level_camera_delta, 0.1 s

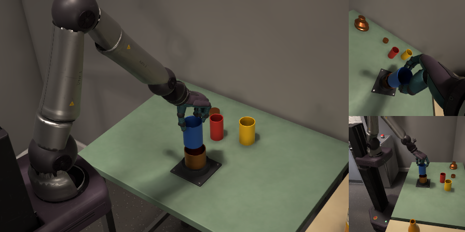R -12 991 1255, -1 100 0, 76 1 65, 53, tips 15 11 124, 24 79 125, 6 79 125, -10 42 56, -22 42 51. Base. Camera 1183, -4 61 79, 100 7 0

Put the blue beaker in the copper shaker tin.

R503511501500500500485t501511499i499493499m500494499r500499501l500500500
